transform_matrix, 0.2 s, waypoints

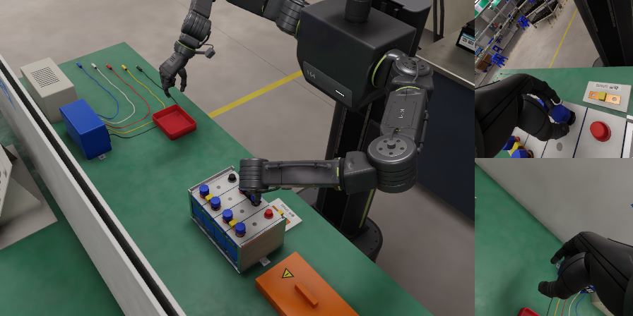R 466 -286 268, 0 0 -100, 100 1 0, 21, tips 13 16 105, 13 62 105, 5 36 62, -9 34 56, -18 33 50. L 462 104 161, 0 1 -100, 60 80 1, 32, tips 13 -17 104, 20 -62 105, 5 -61 105, -8 -34 55, -18 -33 50. Base. Camera 959 684 1055, -42 -57 -71, -80 60 0
right matrix: -0.009 1.000 -0.001 0.466 1.000 0.009 -0.001 -0.286 -0.001 -0.001 -1.000 0.268; gripper: 0.021; thumb: 0.013 0.016 0.105; index: 0.013 0.062 0.105; middle: 0.005 0.036 0.062; ring: -0.009 0.034 0.056; little: -0.018 0.033 0.050
left matrix: -0.802 0.598 0.003 0.462 0.598 0.802 0.014 0.104 0.006 0.013 -1.000 0.161; gripper: 0.032; thumb: 0.013 -0.017 0.104; index: 0.020 -0.062 0.105; middle: 0.005 -0.061 0.105; ring: -0.008 -0.034 0.055; little: -0.018 -0.033 0.050
base: 0.000 0.000 0.000

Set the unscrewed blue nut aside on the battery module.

right matrix: -0.009 1.000 -0.001 0.465 1.000 0.009 0.000 -0.286 0.000 -0.001 -1.000 0.268; thumb: 0.012 0.016 0.105; index: 0.013 0.062 0.106
left matrix: -0.318 0.948 0.003 0.461 0.948 0.318 0.005 0.103 0.004 0.004 -1.000 0.157; thumb: 0.012 -0.016 0.104
